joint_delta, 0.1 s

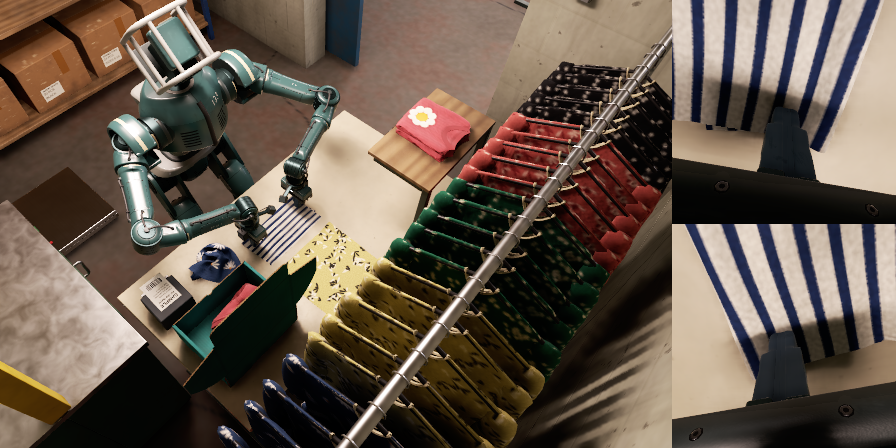R joints 79 33 -97 106 77 -80 -16, 418 -102 14, 1 0 -100, 100 0 1, 0. L joints 74 36 -90 107 75 -85 -18, 414 118 14, 0 1 -100, -100 -1 0, 0. Torso joints 353. Base. Camera 1176 -590 1501, -34 42 -84, 75 66 3

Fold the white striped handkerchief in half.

R498505499513497499508501 L497503499512498499508501 B500500500
